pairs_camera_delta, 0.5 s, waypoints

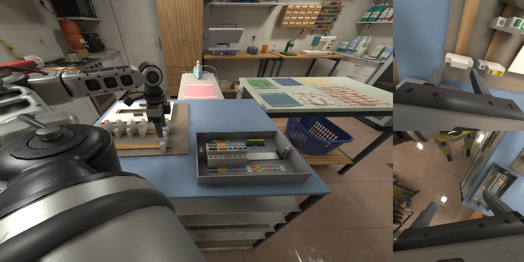R 206 -40 22, 0 78 63, -67 -47 58, 110. L -138 -7 522, 0 78 63, -4 -63 78, 57. Base. Head 48 39. Camera 426, 0 -78 -63

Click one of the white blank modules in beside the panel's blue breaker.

R: position x=+0 y=+0 z=+0 | L: position x=+2 y=+26 z=+23 rotation rx=+0.1 ry=-0.8 rz=-0.5 | base forward=+0 left=+0 turn_left=+0.0 | head pan=+0.0 tilt=-0.1
